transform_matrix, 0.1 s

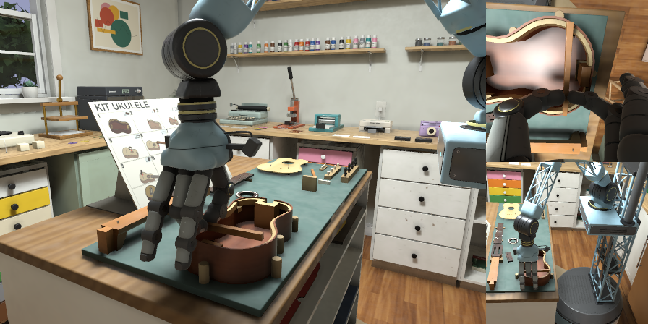R 498 473 78, -5 0 -100, 0 100 0, 3, tips 0 -16 157, 30 99 175, 0 11 160, -30 101 174. Base. Camera 197 908 307, 46 -86 -22, -88 -47 1
matrix: -0.998 0.000 -0.055 0.498 0.000 1.000 -0.004 0.473 0.055 -0.004 -0.998 0.078; gripper: 0.003; thumb: 0.000 -0.016 0.157; index: 0.030 0.099 0.175; middle: 0.000 0.011 0.160; ring: -0.030 0.101 0.174
base: 0.000 0.000 0.000

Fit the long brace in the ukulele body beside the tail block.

matrix: -0.999 0.000 -0.052 0.500 0.000 1.000 -0.007 0.474 0.052 -0.007 -0.999 0.076; gripper: 0.000; thumb: 0.000 -0.013 0.155; index: 0.030 0.098 0.175; middle: 0.000 0.005 0.156
